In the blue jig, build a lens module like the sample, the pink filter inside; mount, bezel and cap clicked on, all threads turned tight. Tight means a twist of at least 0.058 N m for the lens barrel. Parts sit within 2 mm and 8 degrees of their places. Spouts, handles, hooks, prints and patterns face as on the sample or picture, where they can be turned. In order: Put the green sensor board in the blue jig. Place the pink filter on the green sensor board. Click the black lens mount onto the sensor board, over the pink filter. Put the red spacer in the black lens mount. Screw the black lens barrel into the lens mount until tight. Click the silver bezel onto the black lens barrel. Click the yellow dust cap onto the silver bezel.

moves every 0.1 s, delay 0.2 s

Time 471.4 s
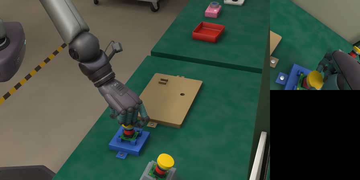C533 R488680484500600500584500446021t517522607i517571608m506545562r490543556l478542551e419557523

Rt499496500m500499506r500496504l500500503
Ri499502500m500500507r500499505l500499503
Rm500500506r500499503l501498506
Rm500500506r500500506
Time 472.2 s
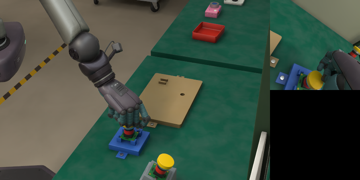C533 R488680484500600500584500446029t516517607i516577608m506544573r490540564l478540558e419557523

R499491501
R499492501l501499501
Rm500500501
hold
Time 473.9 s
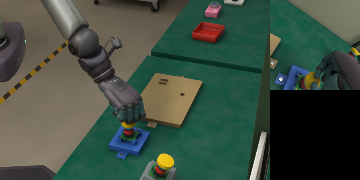C533 R488678484500600500584500446002t518533605i519557606m506543573r490540566l479540559e418555524

R499502500
R498503500
R498504500
R497506501
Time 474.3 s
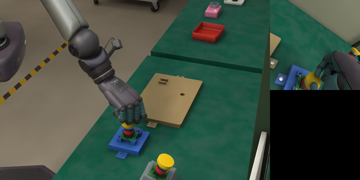C533 R488678484500600500584500446004t518533607i518560607m506544575r490540566l479539560e418556524

R497508501i500501501
R497509501
R497510501
hold
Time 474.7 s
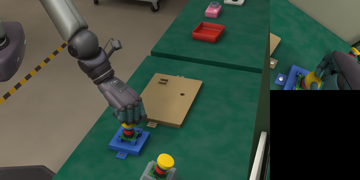C533 R488678484501600499584499446004t518533606i518561607m506544575r490540566l479539560e418556523

R497509501
Ri499501502
hold
Ri499501503
Rt499500502
R497509501t500502501i500499501m500500499
R497507501t500505499i500496499m500500497r500500497l500500498
R498505501t501507498i501494498
R498502500i501495498m500500497r500500497l501500497
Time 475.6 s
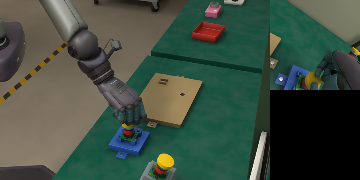C533 R488679484501600499584499447004t517533606i518561607m506544575r490540566l479539560e418556523

R498498501i500497500m500500497r500500497
R498495501t500499500i500500501m500500497r500500497l501501498
R499494501t499493502i499505503m500500502r500500502l500500502
R500494500t499493503m500499504r500500504l500500502
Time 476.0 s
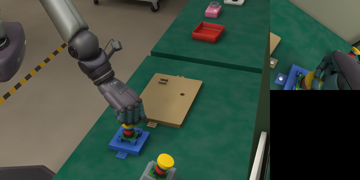C533 R488679484500600500584500446000t518540604i519556605m506544571r490540563l479539557e418556523

hold
Rm500500502l500500502
R499499500m500501501
hold
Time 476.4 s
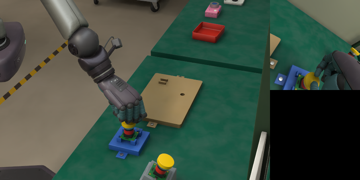C533 R488677484500600500584500447003t518534606i518561608m506543573r490540565l479540558e418555524

hold
Rt499488500i498512500
Rt498484501i498516500
hold
Rt499493500
hold
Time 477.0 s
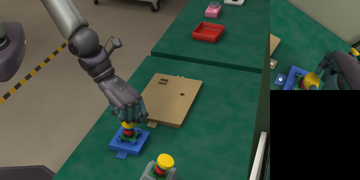C533 R488677484500600500584500446018t517524607i517570608m506544574r490540566l479540560e418555524

hold
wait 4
R499500500
R499502501
R499504501
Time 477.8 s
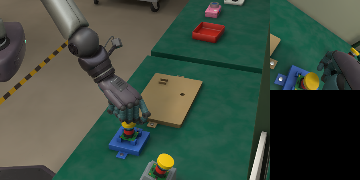C533 R488677484500600500584500446028t516517607i516577608m506544574r490540566l479540560e418555524

R499506501
R499507500
R499506500
R499504500
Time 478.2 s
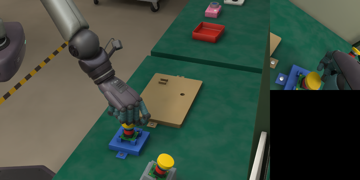C533 R488679484500600500584500447028t516517607i516577608m506544574r490540566l479540560e419556524

hold
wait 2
Rt501506499i500495500
hold
Ri501495500
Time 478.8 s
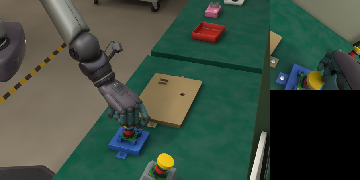C533 R488680484500600500584500446028t516517607i516577608m506544574r490540566l479540560e419557523

Ri501495500
Rt500497500i500499500
Rt500499500i500498499m500500499l500500499
Rt500503499i500496498m500500497r500500497l500500498
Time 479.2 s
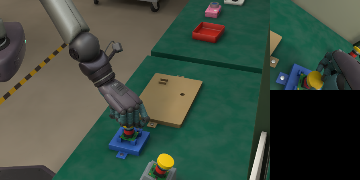C533 R488680484500600500584500446021t516522606i517572608m506544574r490540566l479540560e420557523

Rt500505499i501494498l501500497
Rm500500497r500500497
Rt501506499i501493498m500500497r500500497l501501498
R499498501m500500497r500500497l500500498
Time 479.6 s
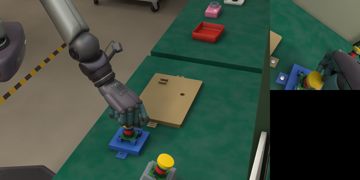C533 R488680484500600500584500446020t516522606i517570607m506544572r490540564l479540558e419557523

Rm500500497l500500498
R499497500m500500497r500500497l500500498
Rt500506498m500500497l500501498
hold
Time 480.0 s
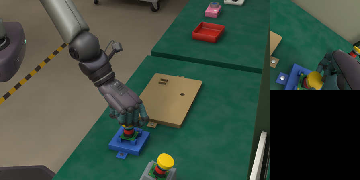C533 R488680484500600500584500447020t517522607i517570607m507544568r491540560l479540555e419556523

Rm500500497r499501498l500501498
hold
hold
R499500501m500501499r500501499l500501499
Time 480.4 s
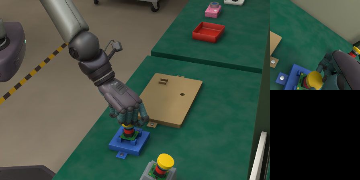C533 R488680484500600500584500446020t517522607i517570607m507544565r490540558l479541553e419556523

R499501501
R499502500
R499502500r500502499
hold
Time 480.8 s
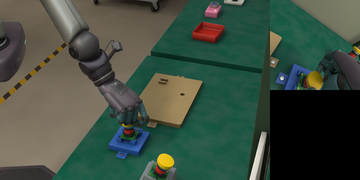C533 R488680484500600500584500446020t517522607i517570607m507545563r490542557l478542551e419556523

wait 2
Rt500503499i501496499
Rt500499500i500499500
Rt500498500i500502500
Rt498495500i499504500
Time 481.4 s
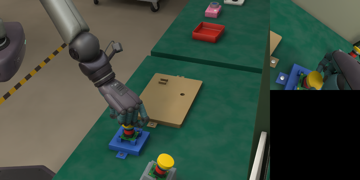C533 R488680484500600500584500447020t517523606i517570608m507545563r490543556l478542551e420557523

R499500501t499493501i499508500m500499503r500499502l500499501
Ri499508500m500500506r500496504l501498505
Rt500497500i499504499m500500506r500499505l500499503
Ri500501500m500500506r500499503l501498505
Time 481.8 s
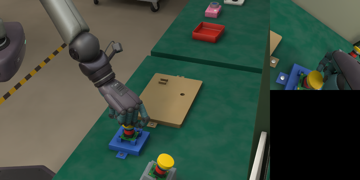C533 R488681484500600500584500447027t516518607i516574608m507545563r490543556l478542551e420557523

Rt500501500i500499500m500499505r500501505l500499504
Rm500499504
Rm500500503
Rr500500502l501500501
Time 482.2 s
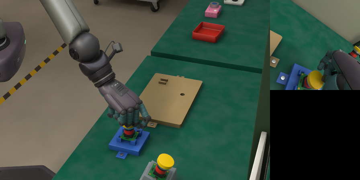C533 R488681484500600500584500446031t516515607i516579608m507544571r490541561l479539557e420557523

R499495500
R498486500
R493474503r500499501l500500501
R483463509
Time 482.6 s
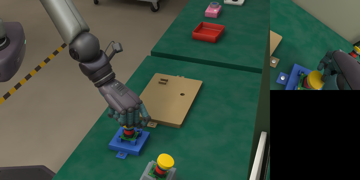C533 R488680484500600500584500447030t516516607i516578608m507544574r490541565l479539559e420557523

R475457514
R471456517
R475462515
R482471510
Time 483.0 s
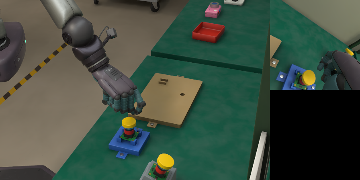C533 R484669487500600500584500446030t516516607i516578608m506544574r490540566l479539560e410550530

R490481505
R495490502
hold
hold
